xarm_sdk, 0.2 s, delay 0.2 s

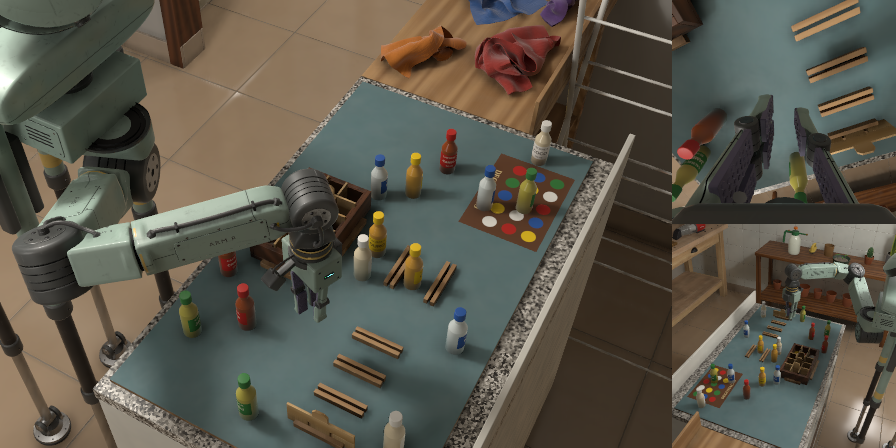R 650 -63 141, -1 1 -100, 92 -39 -1, 20. Base. Camera 1096 -781 1273, -33 58 -74, 87 49 0
arm.set_servo_cartesian([649.9, -63.1, 141.1, -179.5, -0.3, 67.2])
arm.set_gripper_position(142)
base.move(0.0, 0.0, 0.0)

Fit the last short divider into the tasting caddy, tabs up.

arm.set_servo_cartesian([688.0, -119.8, 141.6, -180.1, -0.3, 37.3])
base.move(-0.1, 0.0, 0.0)
